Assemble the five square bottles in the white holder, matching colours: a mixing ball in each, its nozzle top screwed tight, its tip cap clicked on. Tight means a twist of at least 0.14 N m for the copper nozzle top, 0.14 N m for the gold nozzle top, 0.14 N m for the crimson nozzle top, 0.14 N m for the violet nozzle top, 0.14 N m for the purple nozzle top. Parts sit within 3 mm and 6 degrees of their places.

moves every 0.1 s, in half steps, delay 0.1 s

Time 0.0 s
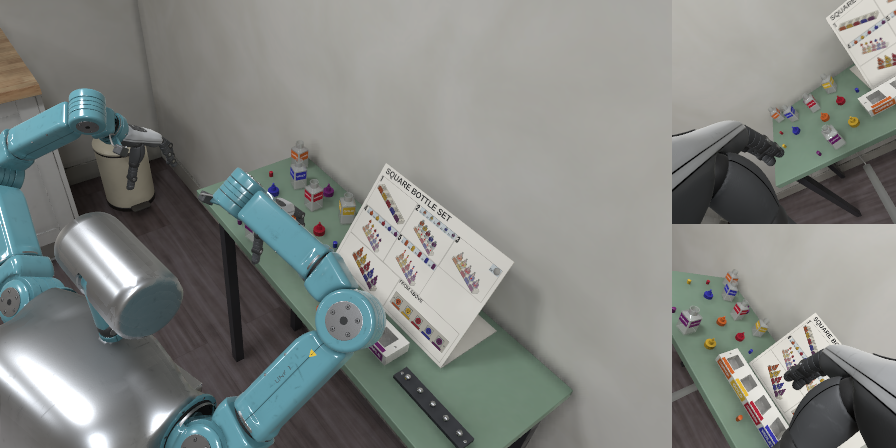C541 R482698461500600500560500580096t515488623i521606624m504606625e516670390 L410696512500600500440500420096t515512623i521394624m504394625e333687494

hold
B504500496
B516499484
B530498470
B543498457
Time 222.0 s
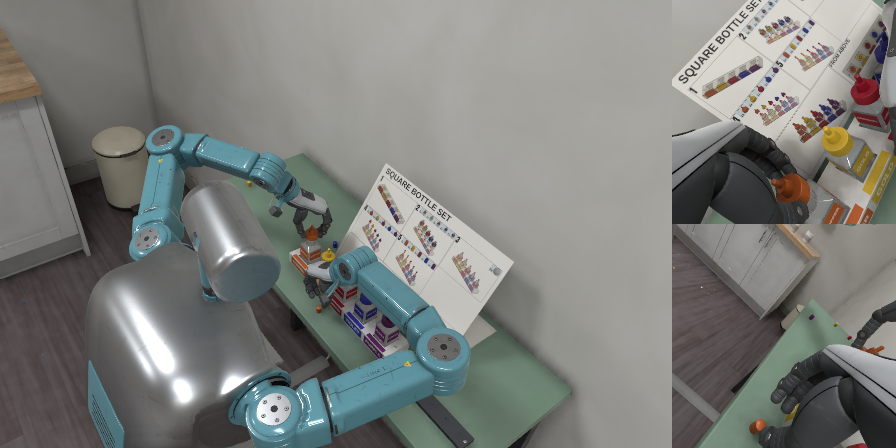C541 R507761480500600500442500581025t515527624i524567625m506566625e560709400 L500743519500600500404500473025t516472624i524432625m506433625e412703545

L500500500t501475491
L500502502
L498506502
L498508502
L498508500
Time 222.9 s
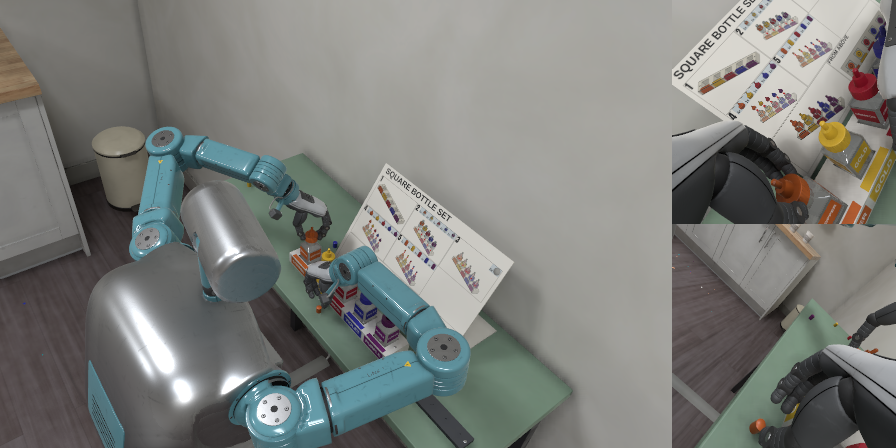C541 R507761480500600500442500581025t515527624i524567625m506566625e560709400 L500746519500600500404500473025t515472624i524432625m506432625e411705546

hold
L500502500
hold
hold
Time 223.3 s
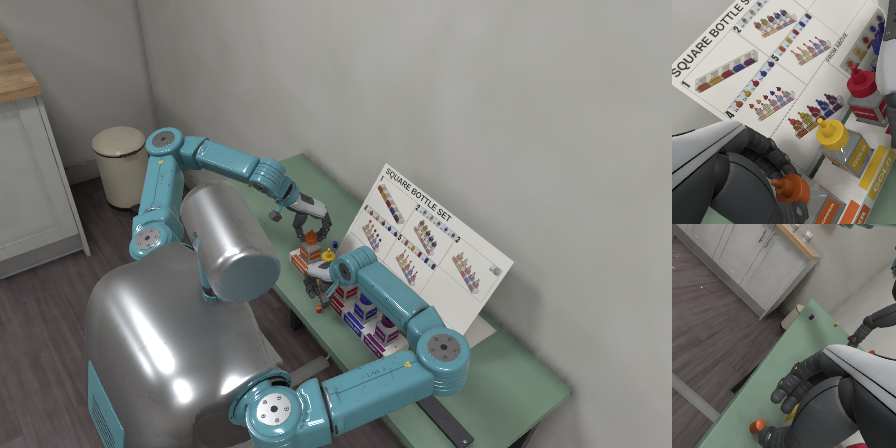C541 R507760480500600500442500581025t515527624i524567625m506566625e560709400 L500747519500600500404500473025t515472624i524432625m506432625e411705546

L500502500500522500500
L500502500500546500500t501474491i499514496m499515494
L500502500500570502500e486510500
L500502502500588502500
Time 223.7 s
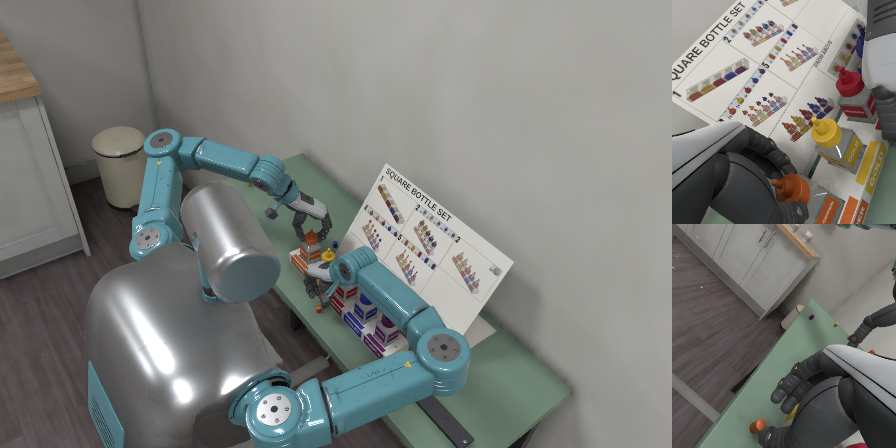C541 R507761480500600500442500581025t515527624i524567625m506566625e560709400 L500747519500600501401500489024t515472624i524432625m506433625e409706546

L502502502498598500500
L502502502498600500500
L502502500500602500500t502475491i497512497m500513495e556506505
L502502500500604500500
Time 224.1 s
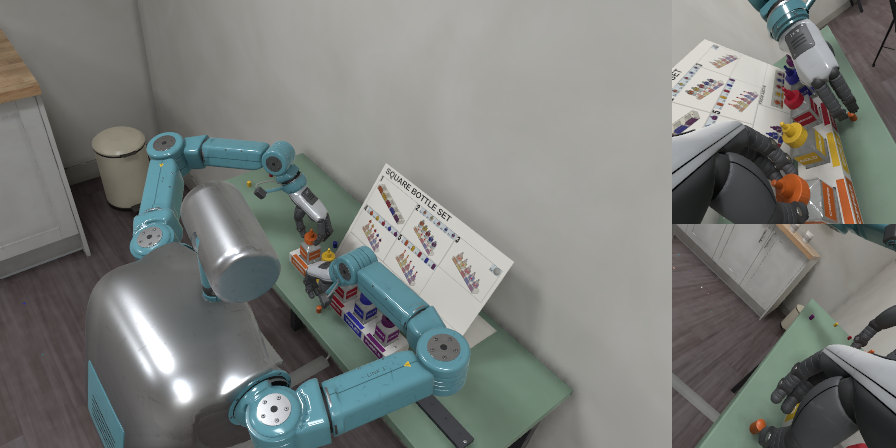C541 R507760480500600500442500581025t515527624i524567625m506566625e560709400 L500747520499600501416499554024t515472624i525433625m506433625e412709546

L502502500500606500500
L502502500498608500500e594502493
L502502500500608500500
L502502498500608500500
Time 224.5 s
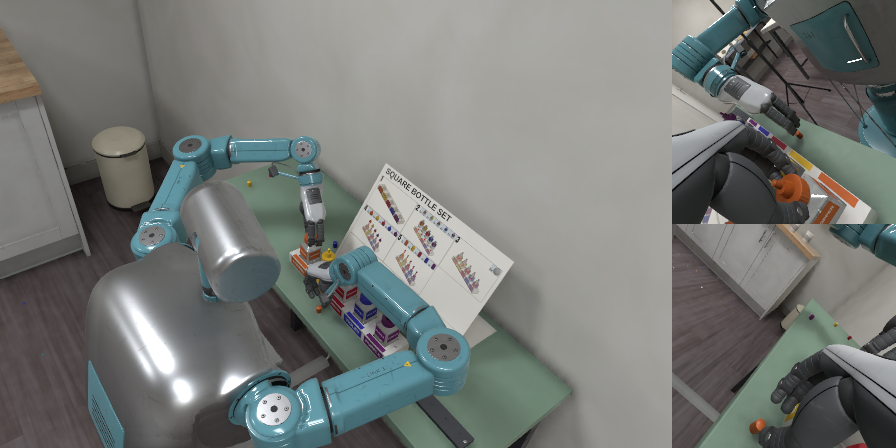C541 R507761480500600500442500581025t515527624i524567625m506566625e560709400 L500747520501600500477500597024t516472624i524433625m506433625e429710546

L502502498500606502500t501476492e595496472
L502502498502606502500e584480468
L502502498502596500500e568468469
L502502500502580500500e548452470
